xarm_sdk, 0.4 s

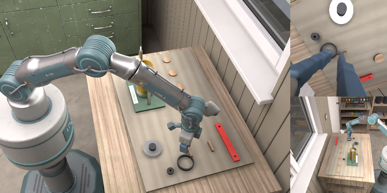R 690 -195 98, 1 3 -100, 44 90 3, 19. Base. Camera 492 -837 1182, 3 64 -77, 100 -4 0
arm.set_servo_cartesian([690.1, -194.6, 97.7, 178.1, -0.3, 153.6])
arm.set_gripper_position(178)
base.move(0.0, 0.0, 0.0)

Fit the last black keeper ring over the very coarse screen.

arm.set_servo_cartesian([696.3, -223.1, 51.1, 178.0, 0.1, 153.2])
